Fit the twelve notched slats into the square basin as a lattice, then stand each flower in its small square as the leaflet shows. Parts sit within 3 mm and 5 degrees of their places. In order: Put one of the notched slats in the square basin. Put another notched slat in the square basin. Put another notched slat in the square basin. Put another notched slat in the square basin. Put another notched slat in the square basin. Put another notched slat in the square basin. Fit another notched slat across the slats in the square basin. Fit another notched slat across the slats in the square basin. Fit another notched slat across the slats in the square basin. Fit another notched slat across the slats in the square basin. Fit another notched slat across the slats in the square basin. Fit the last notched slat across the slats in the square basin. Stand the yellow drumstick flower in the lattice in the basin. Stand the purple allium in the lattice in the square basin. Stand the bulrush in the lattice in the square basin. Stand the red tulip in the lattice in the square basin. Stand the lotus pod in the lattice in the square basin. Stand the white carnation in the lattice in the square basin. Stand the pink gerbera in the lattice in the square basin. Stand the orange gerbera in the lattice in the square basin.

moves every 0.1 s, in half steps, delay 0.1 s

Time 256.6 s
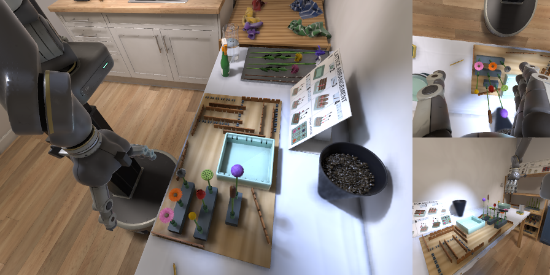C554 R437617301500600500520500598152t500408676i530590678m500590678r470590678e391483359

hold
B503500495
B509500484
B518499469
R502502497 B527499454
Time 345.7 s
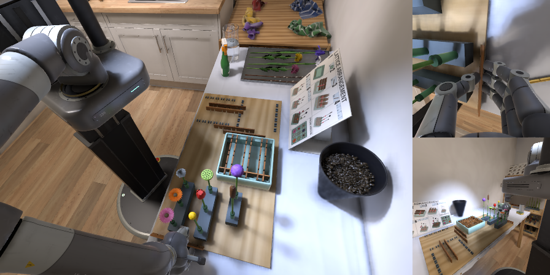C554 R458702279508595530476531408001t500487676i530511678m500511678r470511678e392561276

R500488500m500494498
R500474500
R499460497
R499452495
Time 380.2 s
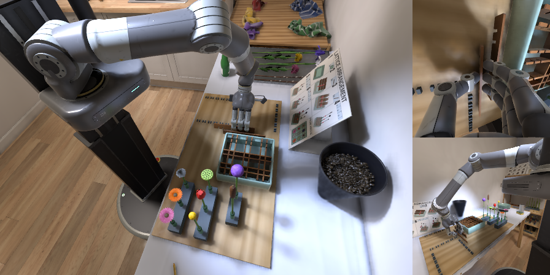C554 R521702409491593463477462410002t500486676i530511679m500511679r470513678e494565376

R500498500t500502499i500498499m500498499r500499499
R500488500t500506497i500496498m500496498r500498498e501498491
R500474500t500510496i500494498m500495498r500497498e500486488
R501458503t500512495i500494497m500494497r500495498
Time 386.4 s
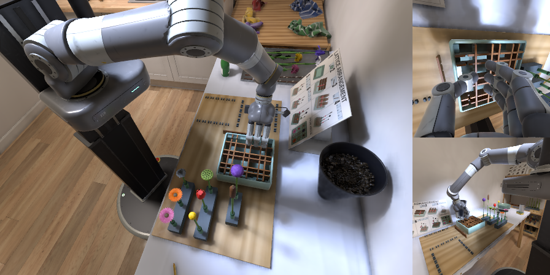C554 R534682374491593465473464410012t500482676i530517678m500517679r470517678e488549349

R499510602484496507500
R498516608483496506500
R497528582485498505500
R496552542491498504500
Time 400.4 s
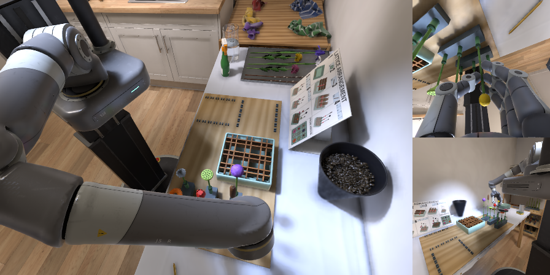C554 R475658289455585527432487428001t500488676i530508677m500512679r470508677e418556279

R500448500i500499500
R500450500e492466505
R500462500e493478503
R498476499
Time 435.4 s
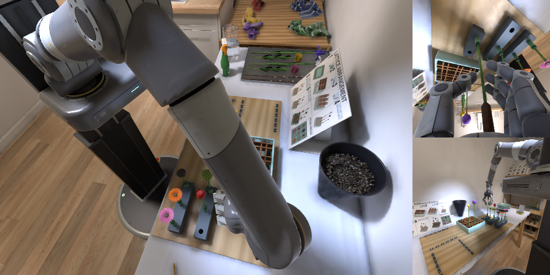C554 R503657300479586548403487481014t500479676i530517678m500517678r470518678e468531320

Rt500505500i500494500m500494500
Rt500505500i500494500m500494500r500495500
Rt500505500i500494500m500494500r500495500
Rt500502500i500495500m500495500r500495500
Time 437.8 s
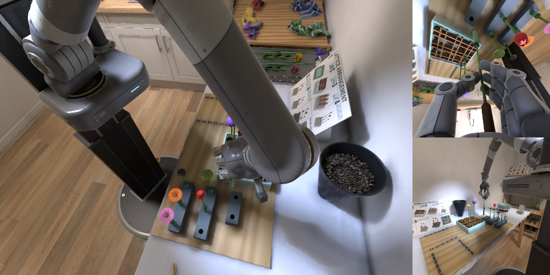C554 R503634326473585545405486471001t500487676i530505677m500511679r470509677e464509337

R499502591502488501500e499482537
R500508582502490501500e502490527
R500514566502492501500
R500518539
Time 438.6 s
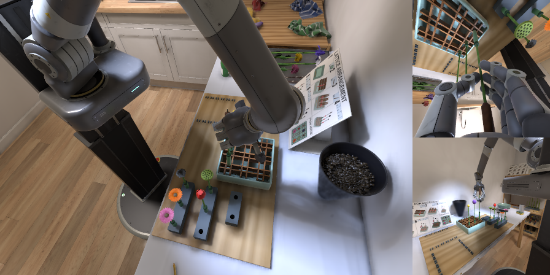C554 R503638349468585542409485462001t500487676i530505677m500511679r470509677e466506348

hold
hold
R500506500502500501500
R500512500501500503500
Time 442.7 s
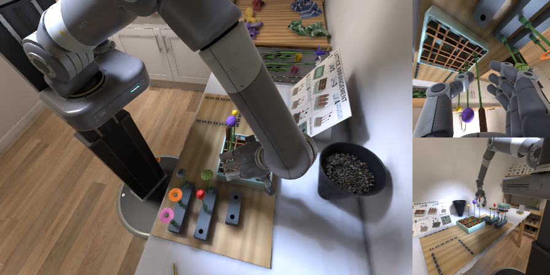C554 R510656331467584543409484461031t500472676i530526678m500526678r470526678e476526337

R525526403499492497500
R493530407499484497500
R460534415499480495500
R430534430499484495500
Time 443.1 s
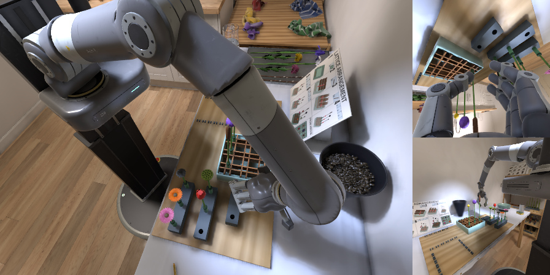C554 R514661310464584540413485454031t500472676i530526678m500526678r470526678e478540328

R414532446499488497500e474488466
R413526462498492499500e474482470
R423522473498494499500
R443516482
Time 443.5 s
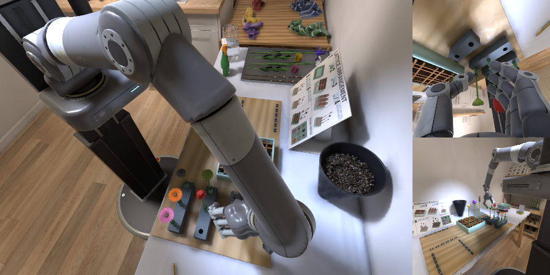C554 R495669296462585536417487445031t500472676i530526678m500526678r470526678e471539319

R465510488
R483504494500498500500
R492500498
R498500499
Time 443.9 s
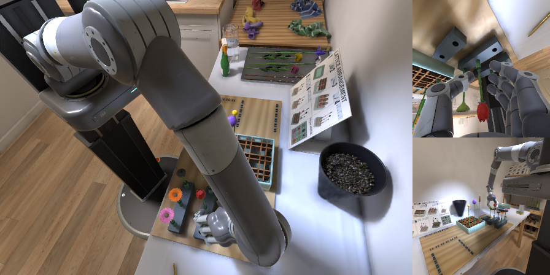C554 R488671294462586536418487444031t500472676i530526678m500526678r470526678e470538317

hold
hold
hold
R494498510497500501500t500505500i500496500m500495500r500496500
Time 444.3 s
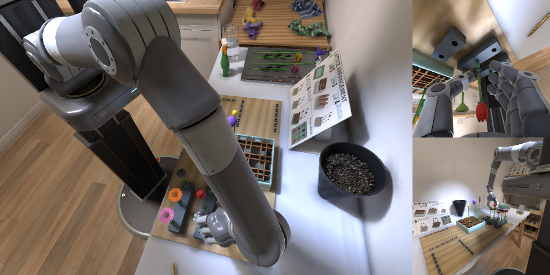C554 R488671294462586535418487444031t500472676i530526678m500526678r470526678e470538317

R488498521t500504499i500499500m500498500r500499500
R483498529t500507498i500497499m500497499r500497499
R479500534t500502500i500499500m500499500r500499500
R477500538t500504498i500497499m500497499r500497499
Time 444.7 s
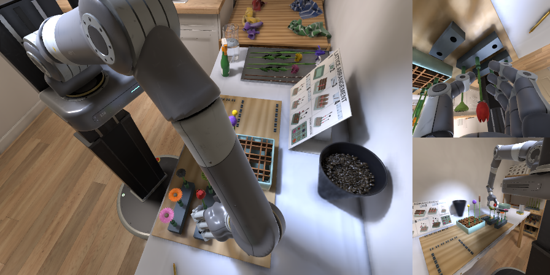C554 R485671298462586534418486444024t500476676i530524678m500524678r470524678e470534320

R477500538t500500501i500498500m500498500r500498500
R483500529t500502500i500499500m500499500r500499500
R489498519t500499501i500499501m500499501
R494500510
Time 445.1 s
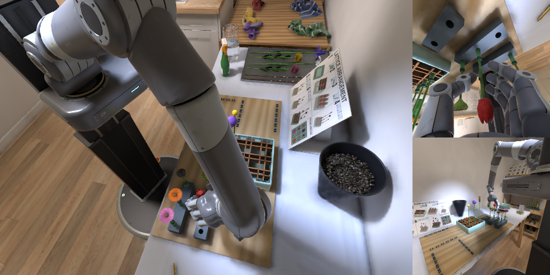C554 R481671305462586534418487444020t500478675i530522678m500522678r470521678e470530322

R498500503m500499500
hold
Rt500499500
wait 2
Rt500505500i500494499m500495500r500496500
hold
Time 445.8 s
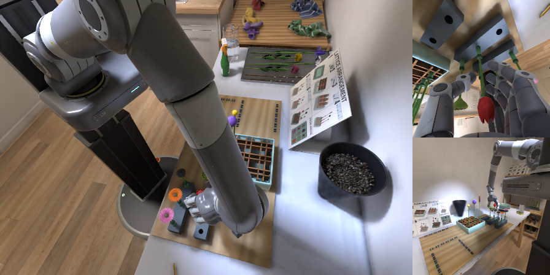C554 R480671307462586534418486444020t500477676i530521678m500521678r470522678e469529323

R499500502i500494500r500496500
Rt500505500i500495500m500495500r500496500
Rt500505500i500496500m500495500r500496500
Rt500505500i500495500m500495500r500496500
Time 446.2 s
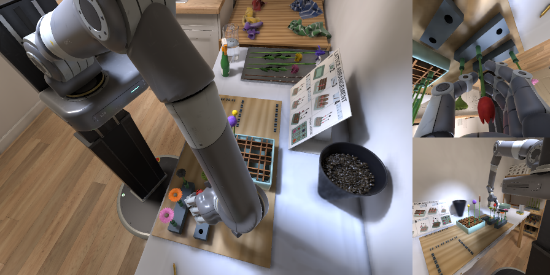C554 R480671307462586534418486444010t500482676i530515678m500516678r470517678e469529323

Rt500505500i500495500m500495500r500496500
Rt500502500i500495500m500498500r500496500
R500492500t500499500i500496500m500500499r500496500
R500478500m500500499r500496500
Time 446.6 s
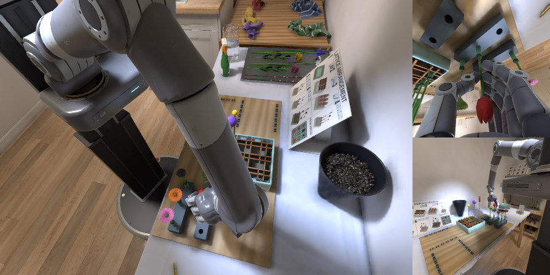C554 R480671307462586534418486444003t500486676i530509678m500512679r470513678e469529323

R500462500r500496500
R498450499t500502499m500499500r500501500
R500450500t500506498i500498499m500497499r500500499
R500460500r500500499
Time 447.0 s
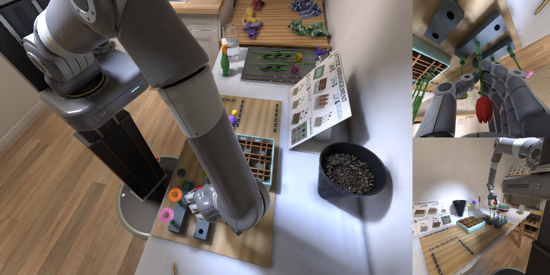C554 R480663307462586534418487444004t500485676i530507678m500513678r470509678e467523325

R500476500
R500488500m500496499
hold
hold
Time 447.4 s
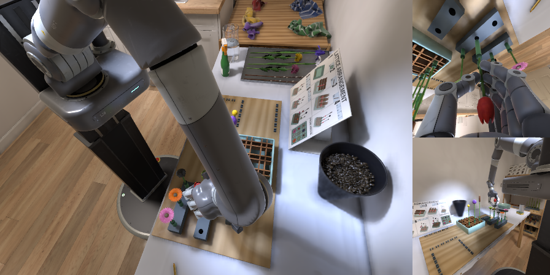C554 R480657307462586534418487444002t500487675i530505677m500513678r470509677e465519327

hold
R513496501
R529490501500498500500
R549482504500494500500
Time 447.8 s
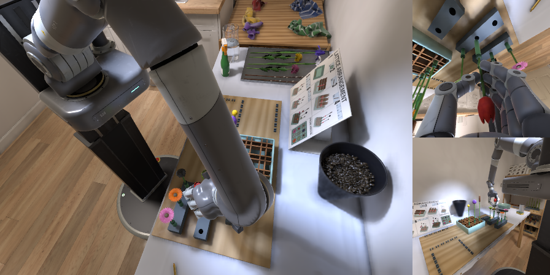C554 R482656307462586534418487444002t500487675i530505677m500513678r470509677e466519327

R566478507502494501500
R580474515502494501500
R586474524500492500500
R586476540500490500500e525518524
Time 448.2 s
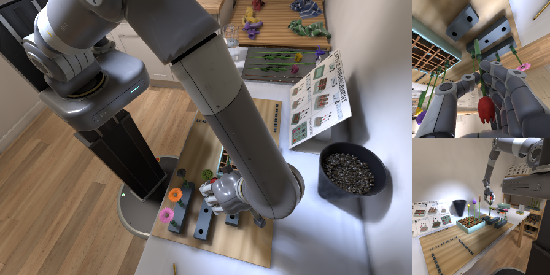C554 R495652308460585533421487440002t500487675i530505677m500513678r470509677e470522330

R579480554500490500500e525516529
R569486567500490500500e527514537
R558494579500488500500e525512540
R541500587500490500500
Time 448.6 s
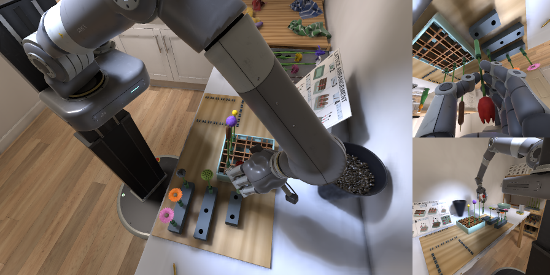C554 R512647320457585530426486434002t500487675i530505677m500513678r470509677e476526337

R524506592500492500500
R515510584500492500500
R509512571503494499500
R506516545
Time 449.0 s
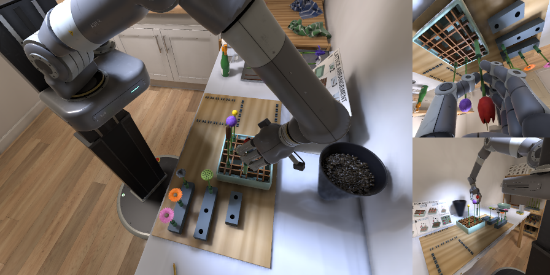C554 R519649339455585526431486429002t500487675i530505677m500513678r470509677e479526347

R500518519
R500512504500500500500
R500506500m500495498
hold
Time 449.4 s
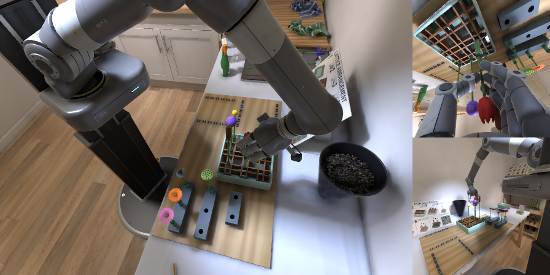C554 R520652345455585527432486428002t500487675i530505677m500513679r470509677e481527349

hold
hold
R500504500499500502500
R499510502
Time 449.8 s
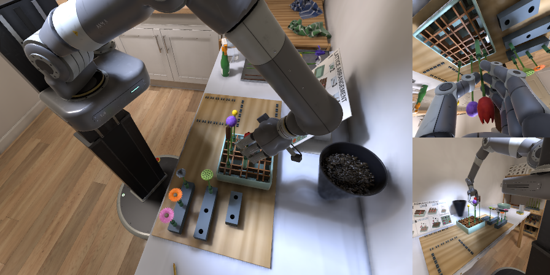C554 R520652345455585527432486428002t500487675i530505677m500513678r470509677e481527349

R499514502497500501500
R500514500497500501500
R500518500
R500522500
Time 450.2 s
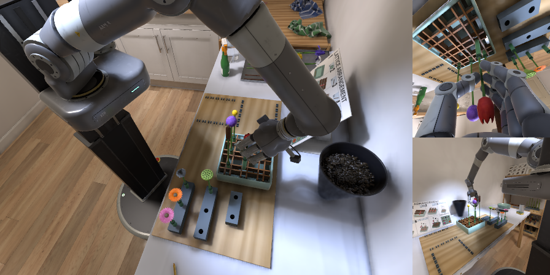C554 R520655345454585525432484428002t500487675i530505677m500513678r470509677e482530350

R500530500
R500536500
R500540500
R500540500
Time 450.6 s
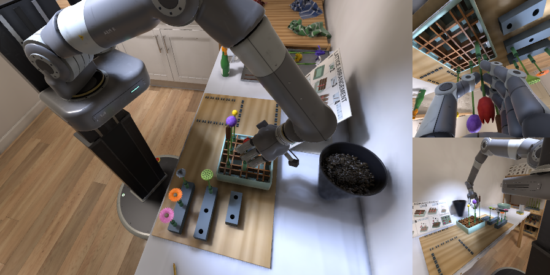C554 R520661345453585525432484428002t500487675i530505677m500513678r470509677e484534350

R498532499
R498520499
R500510500
hold
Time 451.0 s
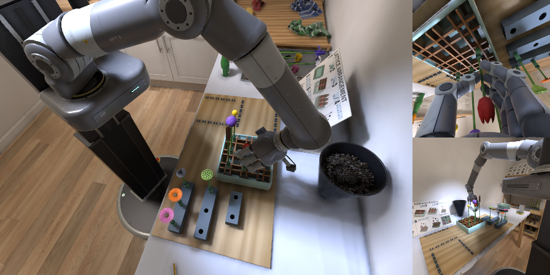C554 R520669345453585525432484428002t500487675i530505677m500513678r470509677e486539349

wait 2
Rt500502499m500496498
Rt500501500m500499500
Rt500499500i500501500m500501500r500501500
Rt500498500i500503500m500502500r500503500
Rt500496500i500504500m500503500r500504500
Rt500495500i500505500m500504500r500505500
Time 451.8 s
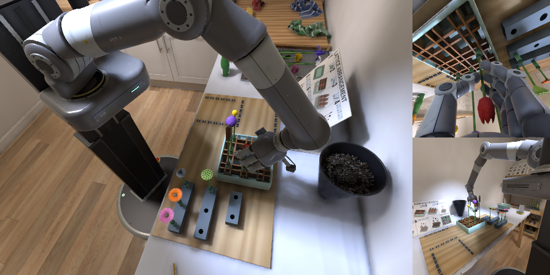C554 R520669345454585525432484428004t500486676i530506677m500514678r470510677e486540349

Rt500488500i500516501m500511500r500513501
Rt500488500i500516501m500511500r500513501
Ri500514501m500508500
hold
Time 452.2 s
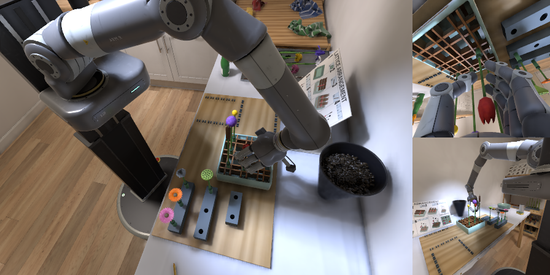C554 R520669345454585525432484428025t500476676i530521678m500524678r470522678e486540349

Rr500502500
hold
R501500498i500501500
R509500489
R518500478
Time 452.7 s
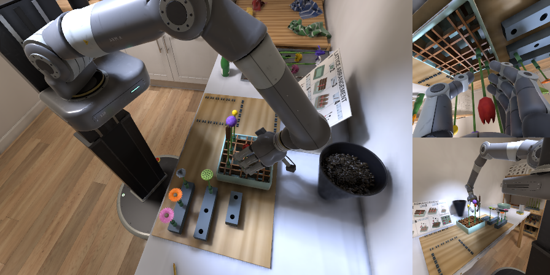C554 R520669345454585525432484428030t500472676i530526678m500526678r470526678e486540349

R524500472
R527502470
R533500464
R528502456500496500500
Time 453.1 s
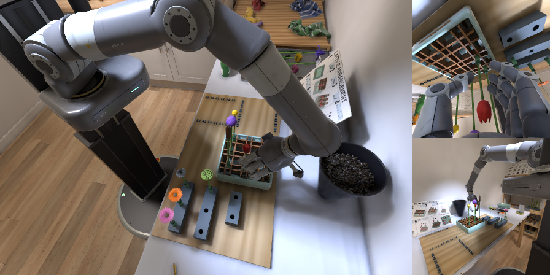C554 R526669339454585525432484428030t500472676i530526678m500526678r470526678e487547346

R490510450500484500500
R445520448501474498500
R420526447502470497500
R415526447501468498500e485466479
